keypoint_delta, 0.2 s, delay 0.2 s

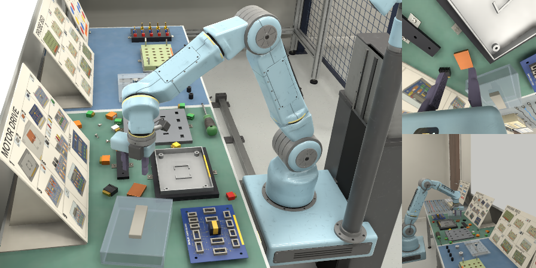R -119 779 1032, 0 100 0, 94 0 -34, 42. Base. Camera 852, 2 54 84, 100 -4 0

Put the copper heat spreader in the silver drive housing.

R503520490498499498500500504
